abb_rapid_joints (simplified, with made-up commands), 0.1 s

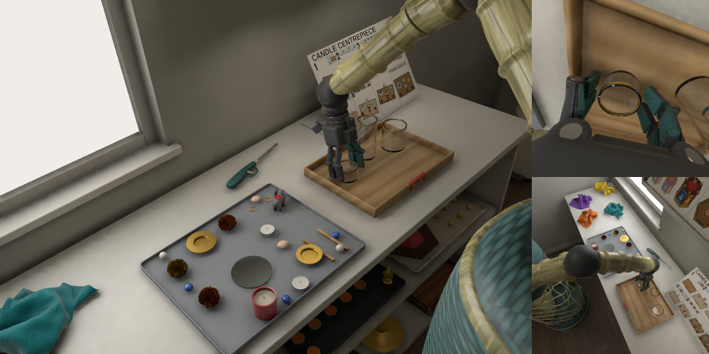R joints 128 26 9 90 -31 -56 9, 753 -392 39, -24 0 -97, 1 -100 0, 72. Torso joints 605. Base. Camera 4 439 876, 64 -46 -61, -63 -77 -8
MoveAbsJ [128.2,25.6,8.8,89.9,-31.1,-56.5,8.7], v10, fine, tool0;
g_MoveTo 72.3;
Set_torso [605.5];
Set_base [0.0,0.0,0.0];

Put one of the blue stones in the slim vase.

MoveAbsJ [130.4,25.5,8.5,90.3,-30.6,-58.2,8.4], v150, fine, tool0;
